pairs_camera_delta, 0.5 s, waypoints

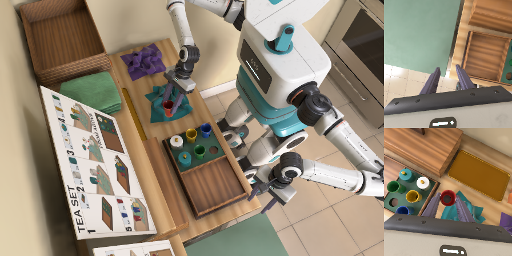R -98 -90 1288, -35 70 63, -68 -65 34, 47. L 234 269 1086, -21 63 75, -69 -64 34, 50. Base. Camera 1230, 3 -49 -87

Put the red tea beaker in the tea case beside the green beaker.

R: position x=+133 y=+62 z=-48 rotation rx=+0.2 ry=-2.7 rz=-5.0 grip=-8 | L: position x=+0 y=+0 z=+0 | base forward=+0 left=+0 turn_left=+0.0
